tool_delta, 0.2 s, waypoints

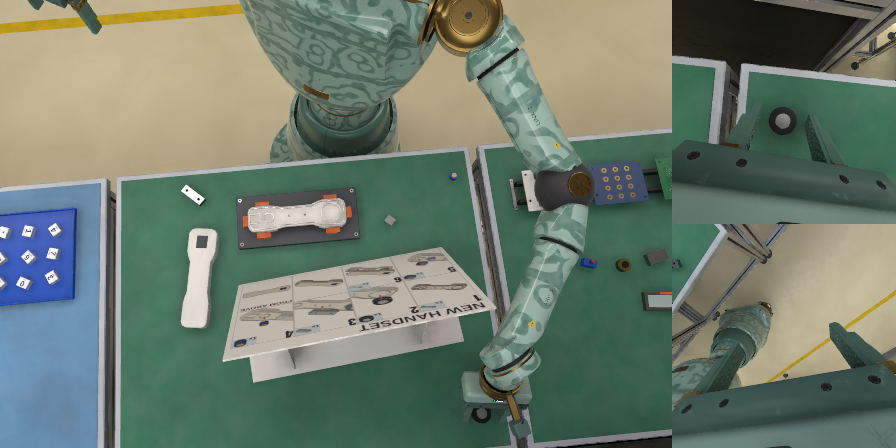R -481 841 596, 0 100 0, -91 0 41, 110. L 273 1073 -97, 0 87 -49, -100 1 3, 56. Base. Camera 1100, 0 97 24, 100 0 0

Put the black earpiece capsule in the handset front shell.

R500500500 L498500503500500500500 B500500500
